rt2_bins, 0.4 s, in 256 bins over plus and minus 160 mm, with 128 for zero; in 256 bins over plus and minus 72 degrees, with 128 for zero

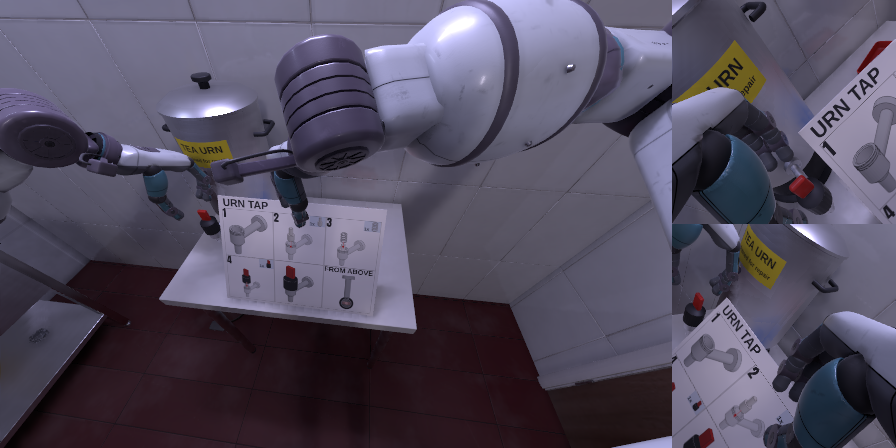R 520 29 335, 5 3 -100, 96 28 6, 36, tips 21 30 153, 33 86 154, 9 87 154. L 644 288 267, -1 0 -100, -86 51 1, 54, tips 22 -21 153, 34 -95 154, 9 -95 154. Base. Camera 200 -10 629, 67 -8 -74, -12 -99 0

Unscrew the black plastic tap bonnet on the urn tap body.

0 128 128 128 128 128 128 176 128 128 128 128 128 128 128 128 128 133 123 96 128 128 128 138 128 128 128 128 128 128 128 128 128 128 128 128
